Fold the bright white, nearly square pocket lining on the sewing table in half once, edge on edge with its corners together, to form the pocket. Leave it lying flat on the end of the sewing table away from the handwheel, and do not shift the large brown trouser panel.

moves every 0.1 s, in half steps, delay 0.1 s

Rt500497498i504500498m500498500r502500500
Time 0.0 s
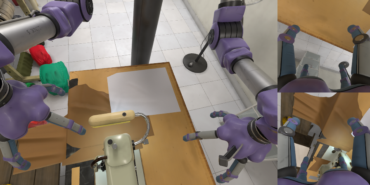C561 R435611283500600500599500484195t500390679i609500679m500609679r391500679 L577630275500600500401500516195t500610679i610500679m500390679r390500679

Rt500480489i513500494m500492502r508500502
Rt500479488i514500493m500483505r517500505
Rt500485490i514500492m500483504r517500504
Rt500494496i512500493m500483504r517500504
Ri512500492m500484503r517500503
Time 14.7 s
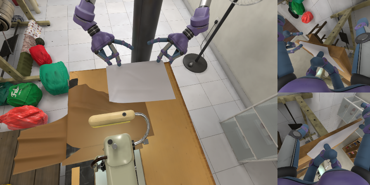C561 R478656382558567454553426459064t500429689i640500661m500513680r526500614 L539656393436567462557575534126t500632668i640500660m500487679r526500613

Rt500527497m499496497
Rt500524497
Rt500521496m499497497
Rt500521495
Rt500521493
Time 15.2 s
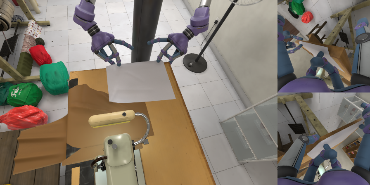C561 R478656382559567454553426459023t500469685i640500661m500512678r526500614 L539656393436567462557575534126t500632668i640500660m500487679r526500613

Rt500520492m500498499 Lt500486507
Rt500516493m501500501 Lt500477512
Rm501502502 Lt500471513
Lt500469510
Lt500467507
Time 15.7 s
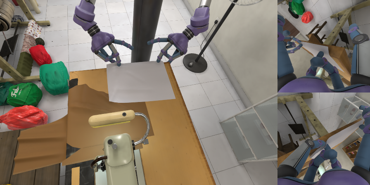C561 R478656382558567454553426459000t500494676i640500661m500512679r526500614 L539656393436567462557575534103t500609680i640500660m500487679r526500613

Rt500505497 Lt500467504
Lt500469501
Rm499499501 Lt500473500
Lt500477499
Lt500479498
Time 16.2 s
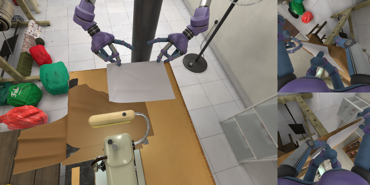C561 R478656382558567454553426459000t500495676i640500661m500512679r526500614 L539656393436567462557575534051t500557687i640500660m500487679r526500613

Rm498499500 Lt500479497
Rm497499499 Lt500479495
Lt500479494
Rm497501499 Lt500480493
Rm496502499 Lt500481493
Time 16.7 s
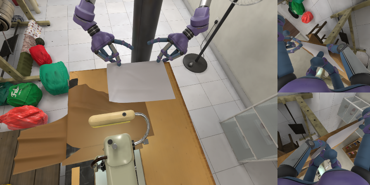C561 R478656382558567454553426459000t500495676i640500661m500512679r526500614 L539656393436567462557574534015t500522682i640500660m500487679r526500613

Rm496501499 Lt500486494
Rt500504497m496499499
R500500500m501497500
Rm502497500 Lt500496498
hold
Rm502497499 Lt500497498
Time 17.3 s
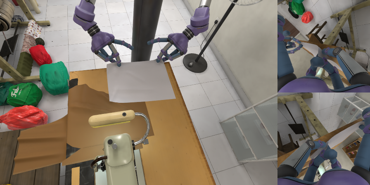C561 R478656382558567454553426459000t500498674i640500661m498515680r526500614 L539656393436567462557574534000t500503675i640500660m500485680r526500613

R500498500 L500498500
R500488500 L500488500
R499476498502500499500 L501476498504500501500t500497498
R500468494508500498500 L502466493509498504500
R501462487512498497500 L503460487514496507500
R502460483514498496500 L502458483519494509500
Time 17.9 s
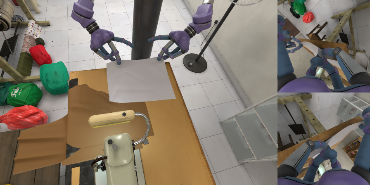C561 R478651381559568456552427456000t500498674i640500661m498515680r526500614 L540650392435567464556574538000t500503675i640500660m500485680r526500613

R503462479515498496500 L503460479522494511500
R505464474519498495500 L505462474523494510500
R505464472519498495500 L506464469523494510500
R504468470519498495500 L506468467523492510500
R504472468521500494500 L506472467525492510500
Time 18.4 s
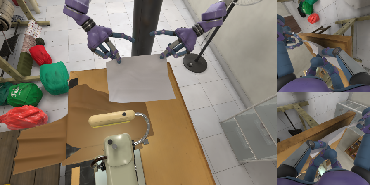C561 R479641376562571468550432446000t500498674i640500661m498515680r526500614 L541640386431568475547569556000t500503675i640500660m500485680r526500613

R504476468519500495500 L506474467523492508500
R504478470517500495500 L506478469521492509500
R503486481512500497500 L503486481514494507500
L501496489
hold
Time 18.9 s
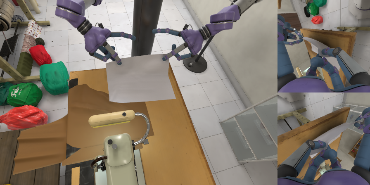C561 R480636369565573478547439436000t500498674i640500661m498515680r526500614 L542635379428567483538560570000t500503675i640500660m500485680r526500613

hold
hold
R500500500
R501500498 L500500500
R503494487506500498500 L503494489507498502500
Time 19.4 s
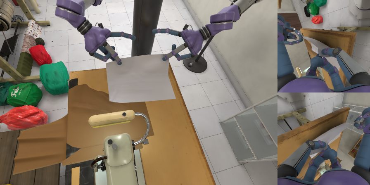C561 R480636369565573478547439436000t500498674i640500661m498515680r526500614 L542635379428567482538560570000t500503675i640500660m500485680r526500613

R504488476514500496500 L505488474516494506500
R505486464521502494500 L506484459525492508500
R507484457523504494500 L507484455529490509500
R508484452523504494500 L509486450531488506500
R509488450525504493500 L511490447531488506500
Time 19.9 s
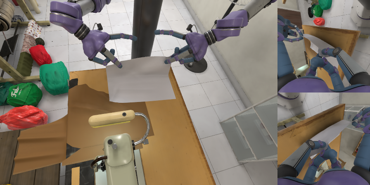C561 R482632360568573489543448426000t500498674i640500661m498515680r526500614 L544631369425565491529545584000t500503675i640500660m500485680r526500613

R508494450525504493500 L509494448531488506500
R508498450524506496500 L508498446531490506500
R509500450522506496500 L507500447528490505500
R510504452522506496500 L507504448528490503500
R509510450522508496500 L510514446528490503500
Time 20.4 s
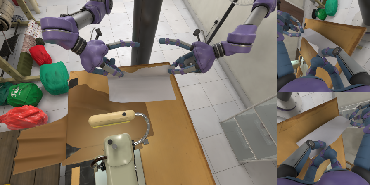C561 R484631349571570500537462415000t500498674i640500661m498515680r526500614 L545630357422563500520524595000t500503675i640500660m500485680r526500613

R508518446522508496500 L511520441528490503500
R509524448518508497500 L510526444525492502500
R508530452514506498500 L507532448520494499500
R506534459508504500500 L507538457512496499500
R505540465 L507542463
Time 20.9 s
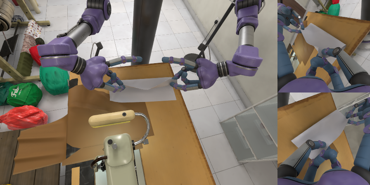C561 R487637336573568508532477408000t500498674i640500661m498515680r526500614 L548637343421560509513503599000t500503675i640500660m500485680r526500613

R504540476 L505542474
R504538482 L503540481
R501532489 L501536489
R501528496 L500530494
R499522498 L501522498
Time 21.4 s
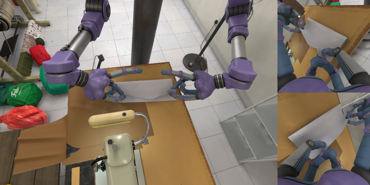C561 R487647330573568508531477408000t500498674i640500661m498515680r526500614 L549647338421560509512502599000t500503675i640500660m500485680r526500613

R499516498 L499516498
hold
L500504500
hold
hold
hold
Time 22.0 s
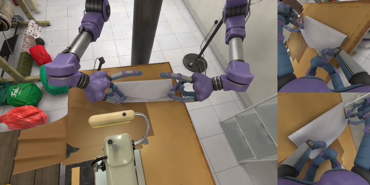C561 R487650330573568508531477408000t500498674i640500661m498515680r526500614 L549650337421561509512502599000t500503675i640500660m500485680r526500613

Rt500488504m502507501
hold
Rt500488503
Rt500487502m500507500
Rt500487502m500507500
Rt500488501m500507500
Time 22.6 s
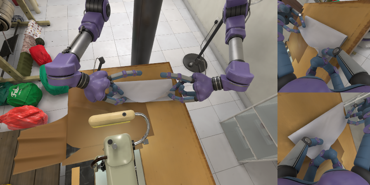C561 R487650330573568508531477408020t500482678i640500661m500522681r526500614 L549650337421561508512502599000t500503675i640500660m500485680r526500613

Rt500495499m500507500
Rt500500498m500504499
Rm500501498
hold
Rt500499500
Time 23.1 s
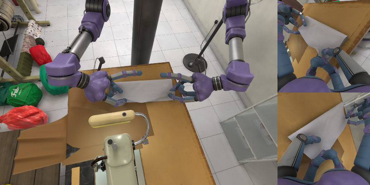C561 R487650330573568508531477408038t500472678i640500661m500530679r526500614 L549650337421561508512502599000t500503675i640500660m500485680r526500613

Rt500498501
hold
Rt500499500 Lt500512503m500493500
Rt500501500
Lt500512503
Rt500501500 Lt500513502m500493500
Lt500513502m500493500
Lt500511501m500493500
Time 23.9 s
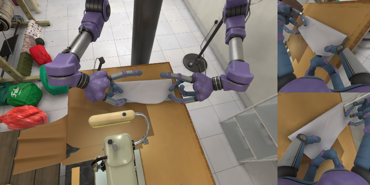C561 R487650330573568508531477408037t500473678i640500661m500530679r526500614 L549650337421561508512502599021t500518678i640500660m500477680r526500613

Lt500504499m500495499
Lt500500498
hold
hold
hold
R502496493 L502494493
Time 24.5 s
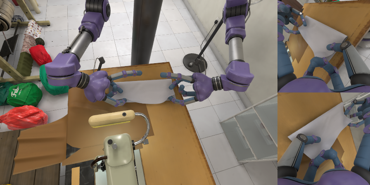C561 R487650330573568508531477408037t500473678i640500661m500530679r526500614 L549650337421561508512502599037t500527677i640500660m500470679r526500613

R503490487 L505488486
R499478482 L508478483
R492466484 L513468486
R481450482 L523452492
R471440485 L532440498
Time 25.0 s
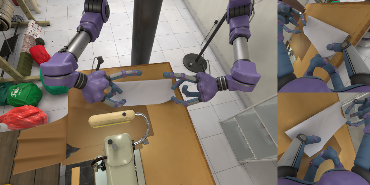C561 R487644327573568508531477408037t500473678i640500661m500530679r526500614 L551644334421561508512502599037t500527677i640500660m500470679r526500613

R460436490 L541436506
R451436494 L547436512
R450444499502500499500 L548444518
R454454500 L544454519
R459464503 L538462517
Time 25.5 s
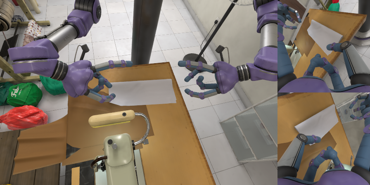C561 R475628325573568507531477408037t500473678i640500661m500530679r526500614 L562629337421561508512502599037t500527677i640500660m500470679r526500613

R466472503 L531470515
R474480503 L524480512
R486490502 L512490507
hold
L500500500
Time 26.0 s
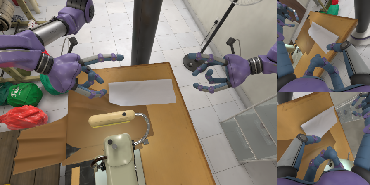C561 R468623326573568508531477408037t500473678i640500661m500530679r526500614 L568623340421561508512502599037t500527677i640500660m500470679r526500613

hold
hold
hold
hold
hold
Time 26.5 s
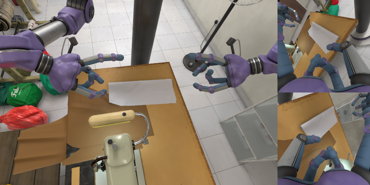C561 R469623326573568508531477408037t500473678i640500661m500530679r526500614 L568623340421561508512502599037t500527677i640500660m500470679r526500613

hold
hold
hold
hold
hold
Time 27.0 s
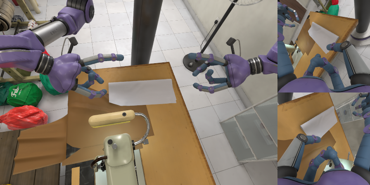C561 R469623326573568508531477408037t500473678i640500661m500530679r526500614 L568623340421561508512502599037t500527677i640500660m500470679r526500613

done
